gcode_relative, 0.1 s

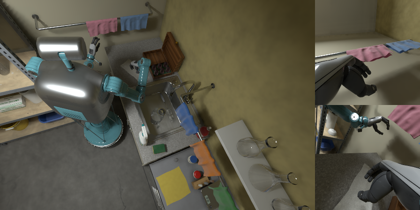R 411 -278 88, 0 -1 -100, 51 86 -1, 40, tips 15 19 124, 21 75 125, 4 74 125. L 528 74 201, 99 -10 -10, -10 -2 -99, 34, tips 15 -23 124, 21 -71 125, 4 -72 125. Base. Camera -425 -476 1278, 42 -6 -91, 19 -97 15

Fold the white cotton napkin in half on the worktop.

T2 G91 G1 X0.0 Y0.0 Z0.0 A0.0 B0.0 C0.0 S33.4
M100 (base) 0.8 -0.4 0.7
